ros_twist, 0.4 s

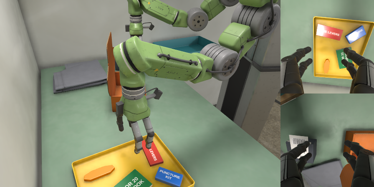R 401 -215 150, 0 -1 -100, -2 100 -1, 92, tips 19 -54 147, 18 54 147, -18 54 146, -18 -54 147. L 426 369 106, 1 -1 -100, -46 89 -1, 86, tips 18 51 146, 18 -51 147, -18 -51 147, -18 50 147. Base. Camera 427 812 540, -4 -84 -54, -100 5 0

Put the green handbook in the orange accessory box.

right_twist: {linear: {x: -0.001, y: 0.000, z: 0.000}, angular: {x: 0.00, y: 0.00, z: 0.00}}
right_gripper: {position: 0.093}
right_thumb: {thumb_x: 0.000, thumb_y: 0.000, thumb_z: 0.000}
right_index: {index_x: 0.000, index_y: 0.000, index_z: 0.000}
right_middle: {middle_x: 0.000, middle_y: 0.000, middle_z: 0.000}
right_ring: {ring_x: 0.000, ring_y: 0.000, ring_z: 0.000}
left_twist: {linear: {x: 0.007, y: 0.197, z: -0.045}, angular: {x: -0.01, y: 0.01, z: 0.56}}
left_gripper: {position: 0.086}
left_thumb: {thumb_x: 0.000, thumb_y: 0.000, thumb_z: 0.000}
left_index: {index_x: 0.000, index_y: 0.000, index_z: 0.000}
left_middle: {middle_x: 0.000, middle_y: 0.000, middle_z: 0.000}
left_ring: {ring_x: 0.000, ring_y: 0.000, ring_z: 0.000}
cmd_vel: {linear: {x: 0.000, y: 0.000}, angular: {z: 0.000}}
